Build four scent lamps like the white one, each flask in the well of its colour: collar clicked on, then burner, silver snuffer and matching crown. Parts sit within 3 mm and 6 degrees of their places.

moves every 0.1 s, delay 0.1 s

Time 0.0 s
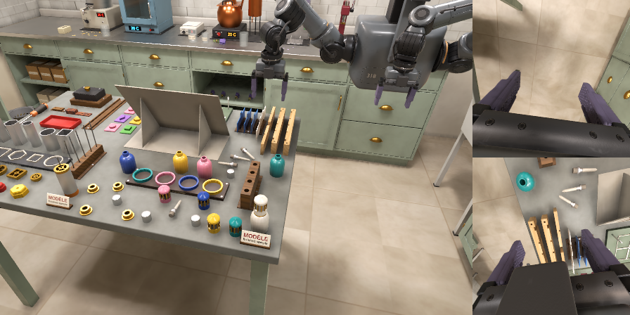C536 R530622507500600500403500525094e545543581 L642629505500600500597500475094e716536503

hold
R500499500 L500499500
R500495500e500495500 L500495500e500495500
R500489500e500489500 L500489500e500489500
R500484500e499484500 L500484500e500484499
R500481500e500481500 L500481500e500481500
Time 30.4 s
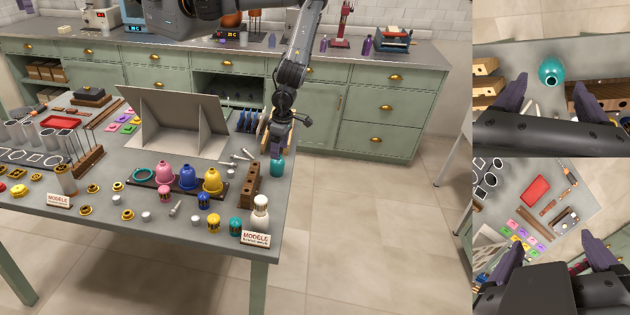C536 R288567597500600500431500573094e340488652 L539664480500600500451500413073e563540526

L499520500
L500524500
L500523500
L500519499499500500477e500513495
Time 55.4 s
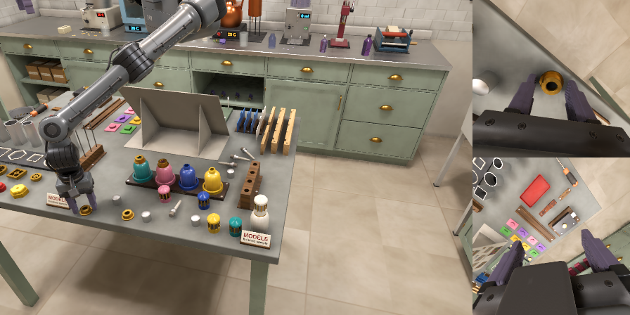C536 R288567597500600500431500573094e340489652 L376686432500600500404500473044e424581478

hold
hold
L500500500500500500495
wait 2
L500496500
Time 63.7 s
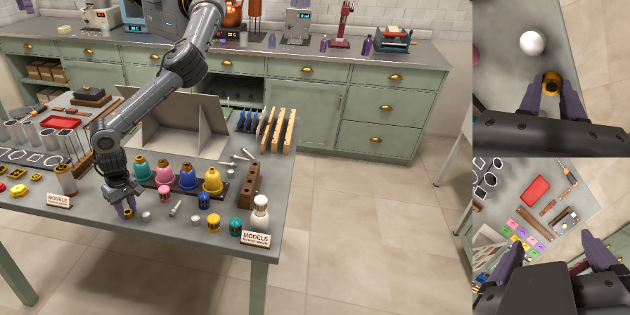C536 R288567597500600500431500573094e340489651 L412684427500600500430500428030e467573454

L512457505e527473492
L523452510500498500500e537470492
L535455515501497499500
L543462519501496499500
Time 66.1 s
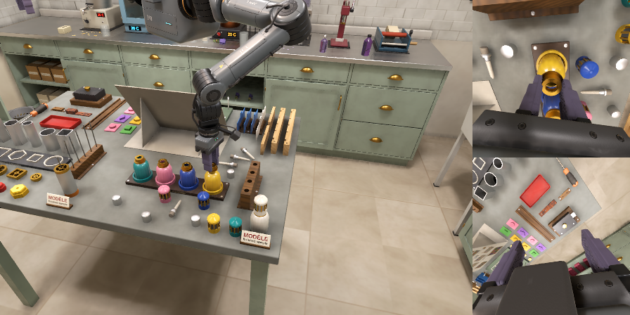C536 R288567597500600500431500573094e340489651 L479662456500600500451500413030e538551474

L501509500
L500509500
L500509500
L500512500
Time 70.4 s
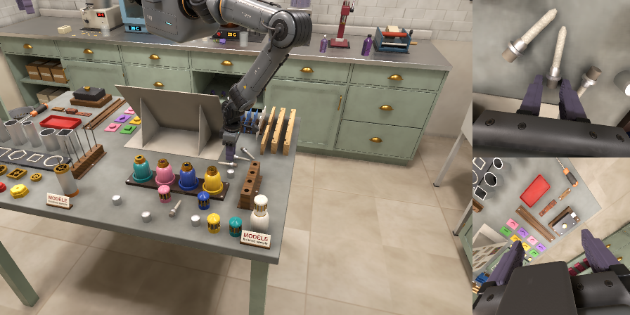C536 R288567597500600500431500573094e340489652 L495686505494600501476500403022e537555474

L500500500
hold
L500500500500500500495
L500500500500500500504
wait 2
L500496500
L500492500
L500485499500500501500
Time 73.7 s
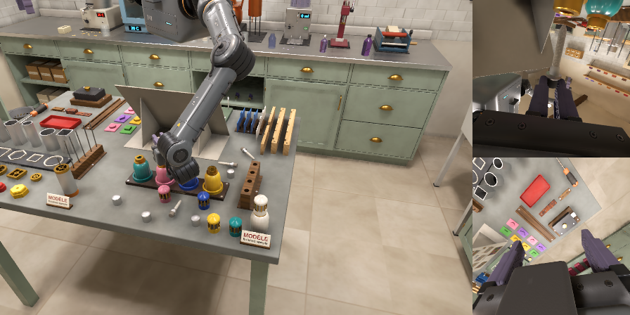C536 R288567597500600500431500573094e340489652 L435639468449505586414500449015e497569455

L500527500
L500530501
L500529500
L500522500
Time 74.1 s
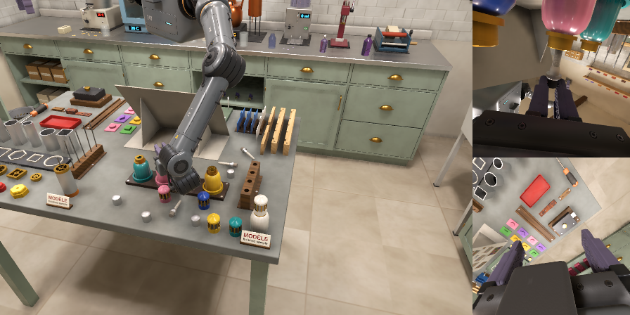C536 R288567597500600500431500573094e340489652 L435650468449505586414500449015e491575455

L500513500
L500507500
L500504500
L500502500
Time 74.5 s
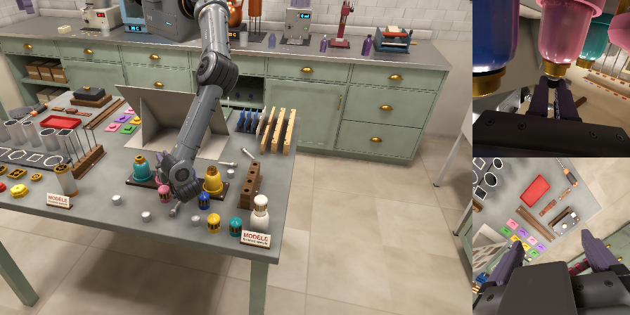C536 R288567597500600500431500573094e340489652 L435657468449505586414500449015e487580456

hold
hold
L500500500
hold
hold
hold
L500500500500500500514
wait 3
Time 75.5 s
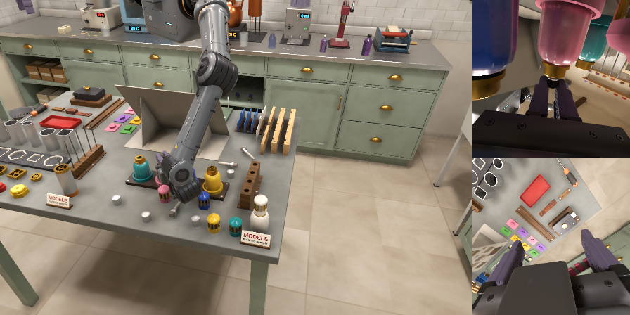C536 R288567597500600500431500573094e340489652 L435657468449505586414500449015e487580457

hold
hold
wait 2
L500493500
L501484500500500500503
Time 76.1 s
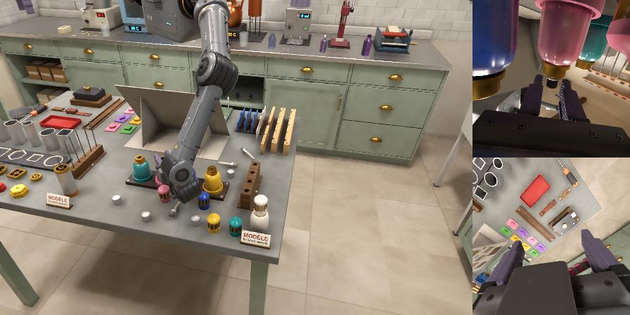C536 R288567597500600500431500573094e340489652 L435657468449505586414500449029e487580457

L502473499
L505467501498500499500
L518475504494501496500
L533489507489501492500
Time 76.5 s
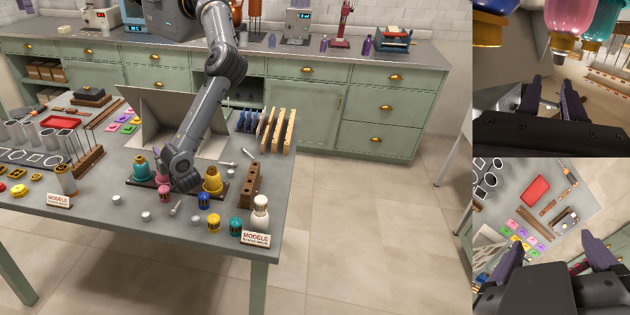C536 R288567597500600500431500573094e340489652 L436646469449507586414500449032e495572455

L547500513483500488500
L557506519478500485500
L561508523474499482500
L558507526470499480500
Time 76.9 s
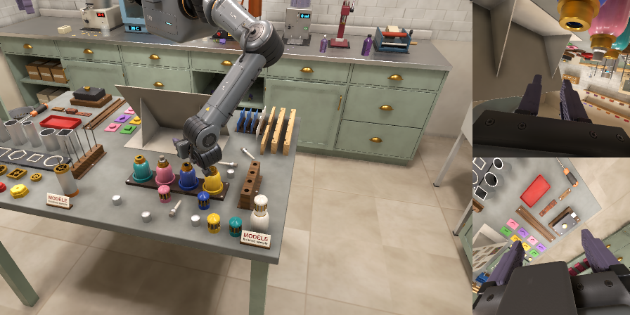C536 R288567597500600500431500573094e340489652 L456645474453536580414502449032e521559462

L556507530469499479500
L553509534470499480500e547467557
L549515537470499481500e536471554
L544521539471499481500e525477545
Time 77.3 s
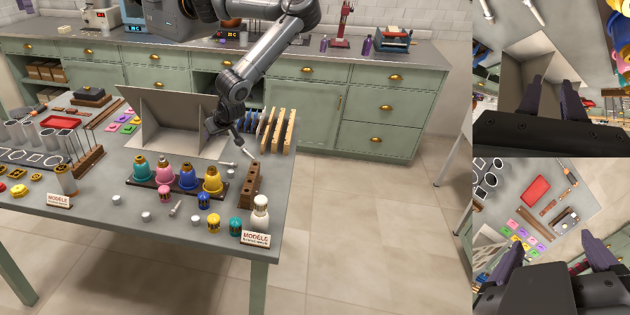C536 R288567597500600500431500573094e340489652 L481648488470580552416504445032e548543486

L537529539473499483500
L530535536476499486500
L523531529483499490500
L516524522489499493500
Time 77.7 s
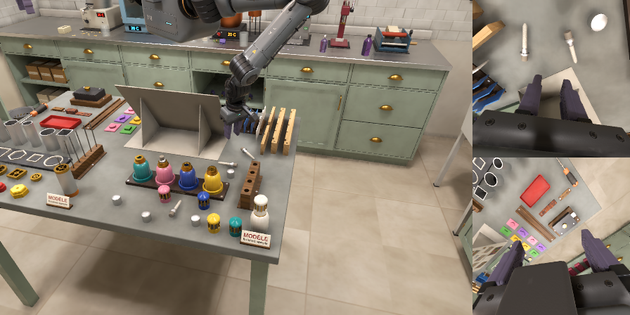C536 R288567597500600500431500573094e340489652 L498661505492599514418502442032e554537498

L512521518491499494500e496516488
L511521517492500495500e487519474
L511520516492500496500e468525451
L510517516493500496500e460536447
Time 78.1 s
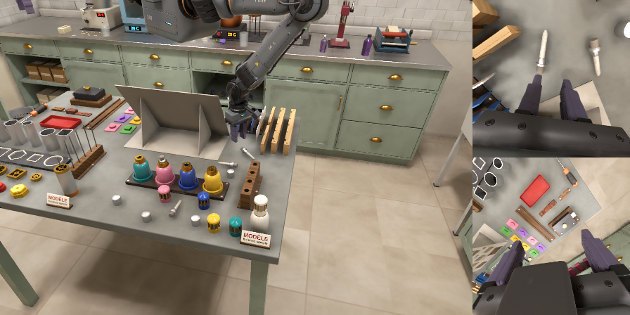C536 R288568597500600500431500573094e340489652 L504671514502600499419501441032e551543491

L505510512496499497500
hold
hold
hold
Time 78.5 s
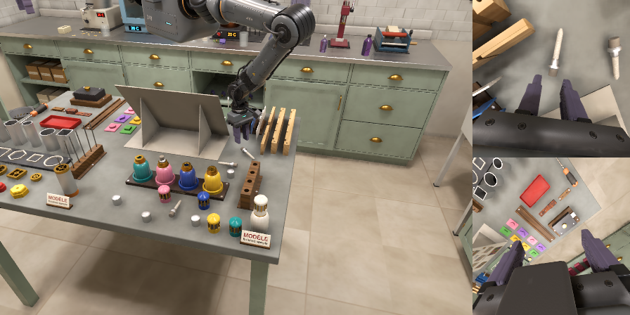C536 R288567597500600500431500573094e340489652 L507676519506600493419501441032e540554476

L499501500
hold
L500502500
L499505500
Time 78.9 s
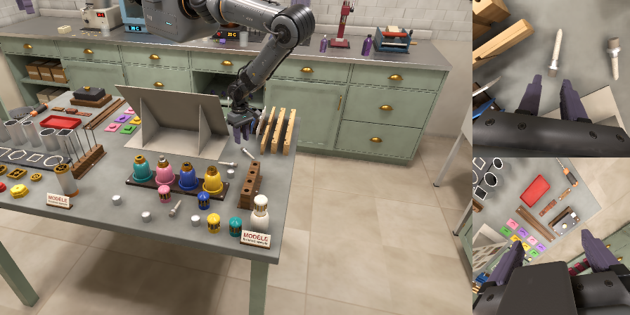C536 R288567597500600500431500573094e340489652 L506676519506600492419500441032e540554476

L499511499
L500518498
L501520498e488519494
L500515499
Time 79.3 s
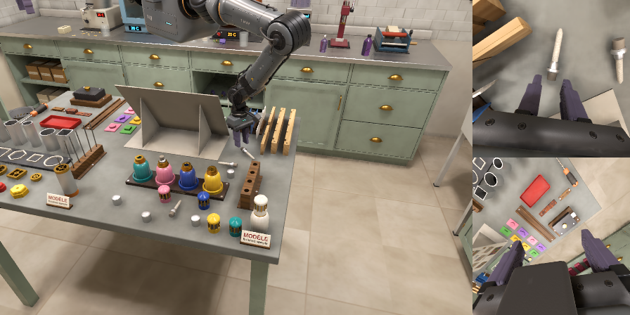C536 R288567597500600500431500573094e340489652 L507681518506600492419500441032e536559473

L502509500500500500479
L500504499
L501502500
hold
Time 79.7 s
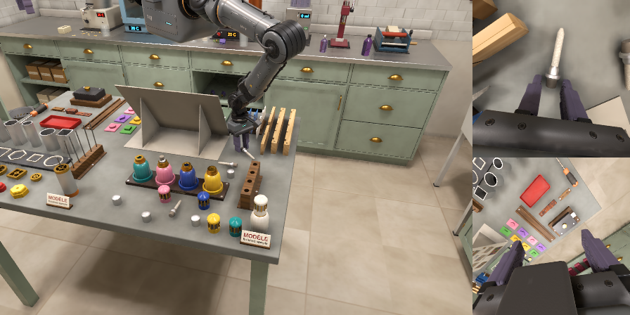C536 R288567597500600500431500573094e340489652 L507686518506600492419500441032e534563472

L500500500
hold
hold
hold
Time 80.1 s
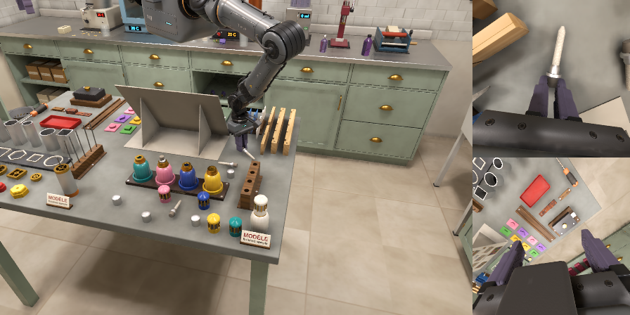C536 R288567597500600500431500573094e340489652 L507686518506600492419500441015e533563472

L500500500500500500495
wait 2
L500496500
L500492500
L500487500
L498481498501500501500
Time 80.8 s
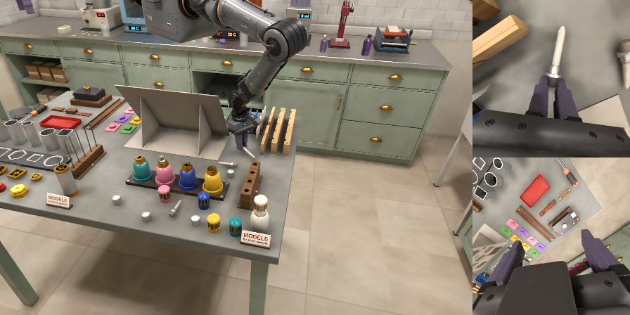C536 R288567597500600500431500573094e340489652 L507684518506600492419500441015e534562472

Re500500500 L492476492506501502500e517462512
L487474487510503503500e516454514
L484471483514504504500e514454516
L480470480517504505500
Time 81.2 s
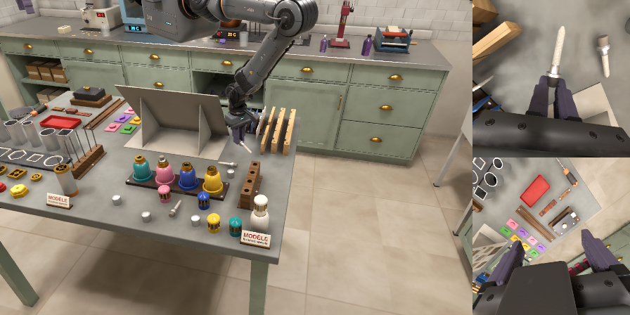C536 R288567597500600500431500573094e340489652 L502673514502600503418503443015e541547477

L478469479519504506500
L473466476521505507500
L468464473523506508500
L463463472526506509500
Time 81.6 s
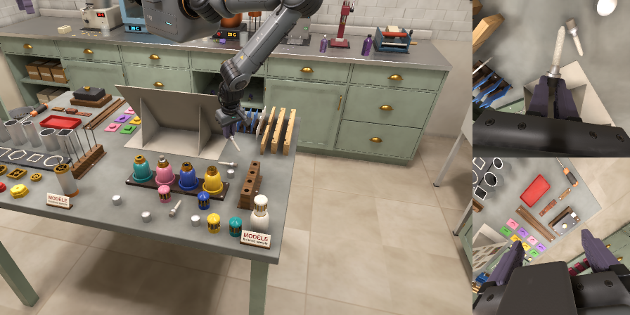C536 R288567597500600500431500573094e340489652 L492658504493595532413510452015e544535483

L459464472527506511500
L454468473528506513500
L451472474529505514500
L453479478526504514500
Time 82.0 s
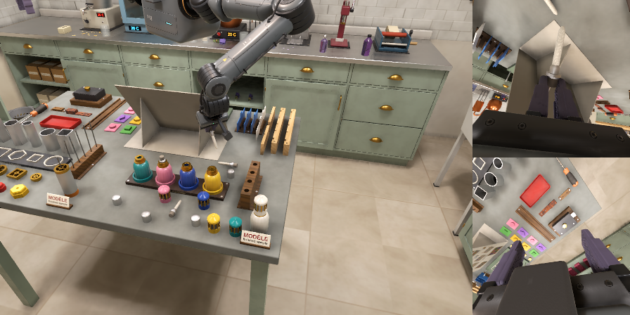C536 R288568597500600500431500573094e340489652 L474643492483572568407512464015e539544475

L459486483522503513500
L463491487520503512500e455533473
L463494488518502510500e450522475
L463495488514501508500e448510475
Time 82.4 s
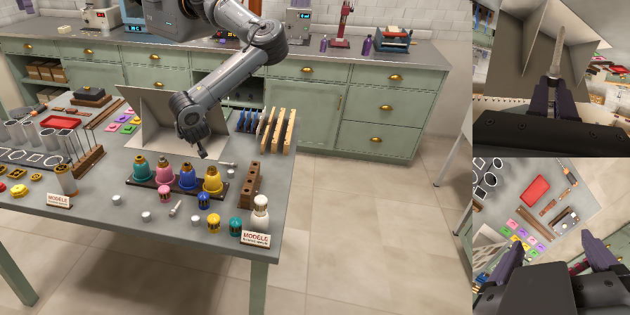C536 R288567597500600500431500573094e340489652 L456636484476541588404505471015e522561463

L466497489512501507500e445502479
L461498488509501506500e441497482
L450499487506500504500e442496487
L445500488503500502500e449496492
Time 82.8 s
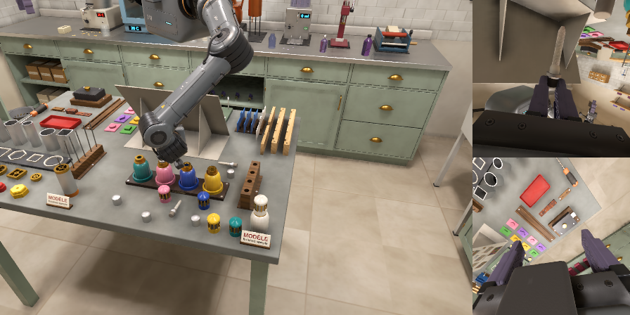C536 R288567597500600500431500573094e340489652 L438635478474523594404500473015e496563453

L448503490e459499497
L457506494e468506500
L470510497e476510502
L484511499
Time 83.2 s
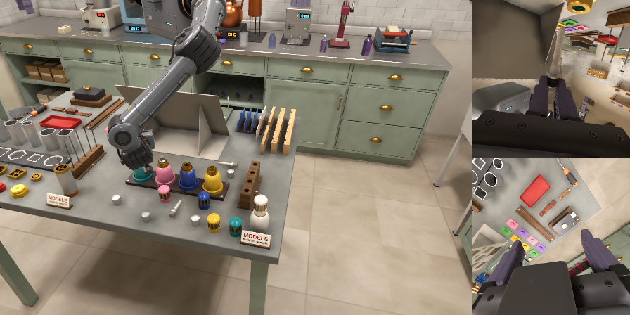C536 R288567597500600500431500573094e340489652 L417636475474521594404499474015e476562451

L494506500
hold
hold
hold
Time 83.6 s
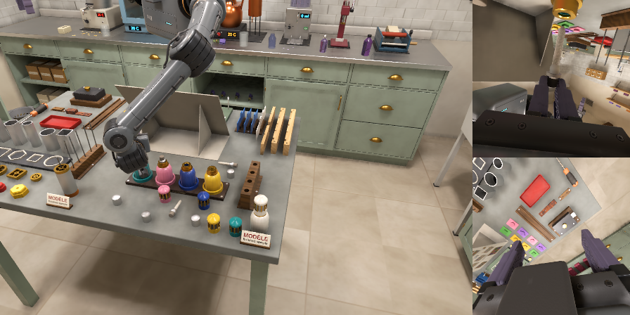C536 R288567597500600500431500573094e340489652 L414638474474521594404499473015e472565452

hold
L500504500501500500500
L501510499
L500519500
L500527500
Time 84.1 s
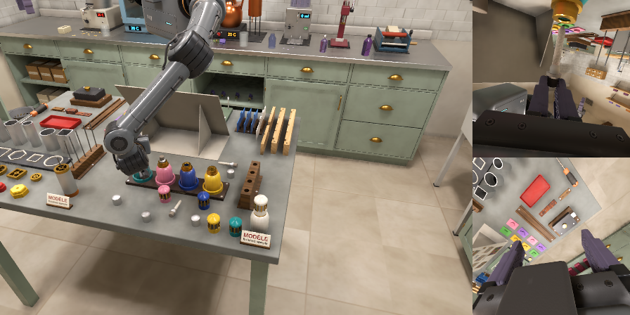C536 R288567597500600500431500573094e340489652 L414640474474520594404500473015e470566452

L500530500
L500529500
L500522500
L500514500
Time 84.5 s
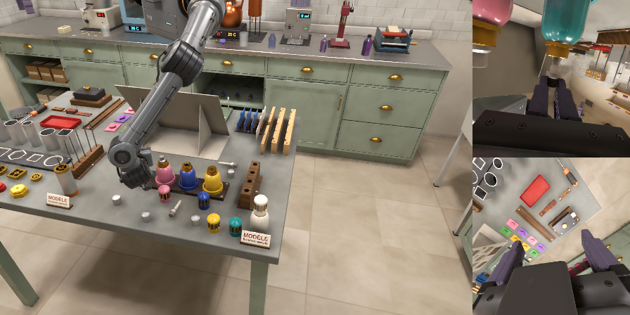C536 R288567597500600500431500573094e340489652 L414653474474520594404500473015e463574455

L500508499
L500504500
hold
hold
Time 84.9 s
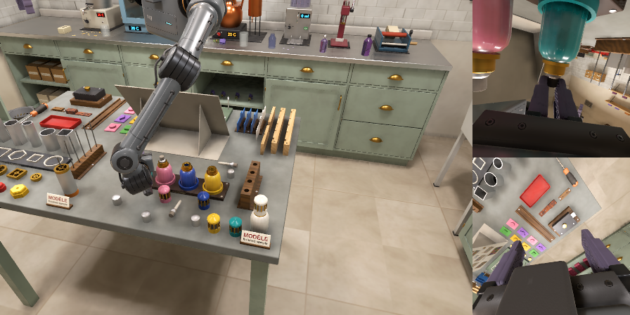C536 R288567597500600500431500573094e340489652 L414657474474520594404500473015e461577457

L500501500500500500514
hold
hold
hold
L500500500
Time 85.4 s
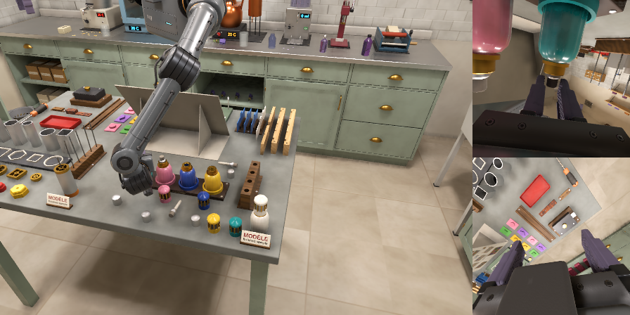C536 R288568597500600500431500573094e340489652 L414657474474520594404500473029e461577457

hold
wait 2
L500493499499500500500
L499486498497500499517
L497482494490500497500
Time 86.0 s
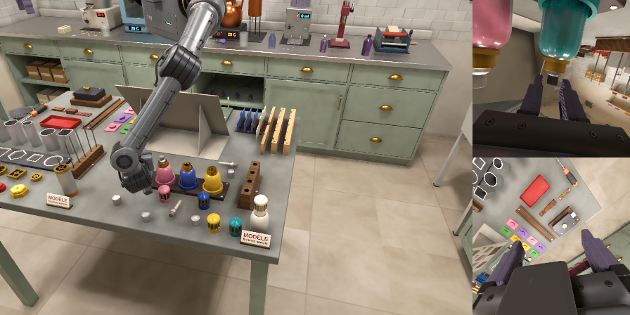C536 R288567597500600500431500573094e340489652 L414655474474521594404500473029e462576456

L494482490482500495500
L491490482474500492500
L489501476468501491500
L484510469465501490500
